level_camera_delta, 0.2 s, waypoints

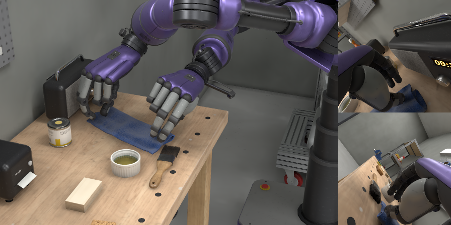R -21 889 1505, -53 72 -45, -14 -60 -79, 32, tips 26 53 218, 41 110 219, 11 111 219, -17 72 113, -37 68 104. L -244 889 1659, -16 98 -14, 73 21 65, 32, tips 26 -53 218, 41 -110 219, 11 -111 220, -17 -70 115, -37 -68 103. Camera 940, 0 48 88, 100 0 0

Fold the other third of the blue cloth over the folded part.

R499500500500500500499t500500500i500500500m500499500r500499502l501500501 L500499499500500500499t500500500i500499500m500501500r500500500l501500501
